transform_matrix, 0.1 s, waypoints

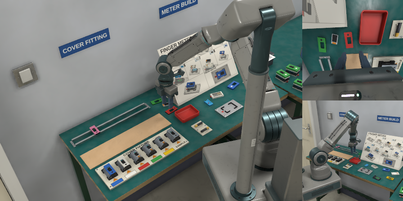R 508 281 72, 0 0 -100, -90 -44 0, 37. Base. Camera -796 545 1174, 77 -11 -63, -21 -98 -8
matrix: 0.441 -0.897 0.002 0.508 -0.897 -0.441 0.002 0.281 -0.001 -0.002 -1.000 0.072; gripper: 0.037
base: 0.000 0.000 0.000

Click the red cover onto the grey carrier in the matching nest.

matrix: 0.449 -0.893 0.010 0.532 -0.893 -0.450 -0.001 0.257 0.005 -0.009 -1.000 0.038
